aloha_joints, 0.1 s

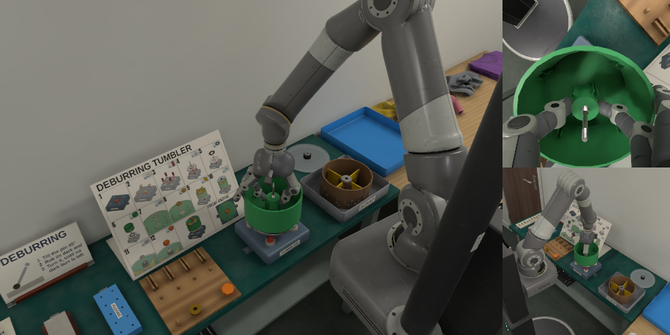R joints 12 31 26 123 -34 36 -21, 493 88 971, 0 1 -100, 71 70 1, 32, tips 0 -30 175, 30 102 173, 0 25 177, -30 99 175. Torso joints 867. Base. Camera -245 574 1812, 67 -38 -64, -49 -87 -1
[0.207, 0.542, 0.457, 2.148, -0.597, 0.627, -0.369, 0.21, 0.000, -0.030, 0.175, 0.030, 0.102, 0.173, 0.000, 0.025, 0.177, -0.030, 0.099, 0.175, 0.867, 0.000, 0.000, 0.000]

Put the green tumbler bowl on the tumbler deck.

[0.208, 0.544, 0.458, 2.146, -0.599, 0.628, -0.376, 0.12, 0.000, -0.023, 0.173, 0.030, 0.101, 0.173, 0.000, 0.015, 0.174, -0.030, 0.098, 0.175, 0.867, 0.000, 0.000, 0.000]
